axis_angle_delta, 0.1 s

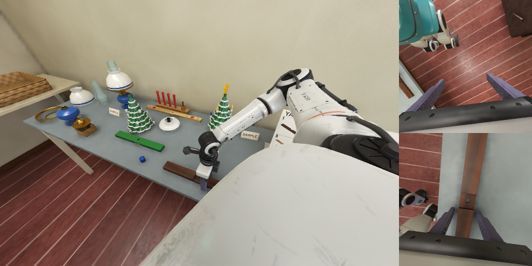R 313 -298 16, -1 0 -100, 35 -94 0, 67. L 300 299 361, 0 0 -100, 0 100 0, 128. Base. Head -46 43. Camera 128 -59 602, 51 -52 -68, -72 -70 0

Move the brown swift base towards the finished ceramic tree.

right position: 0.0 0.0 0.0; rotation: 0.26 -0.79 0.56 0.1; gripper: 3.2
base: 0.0 0.0 0.0
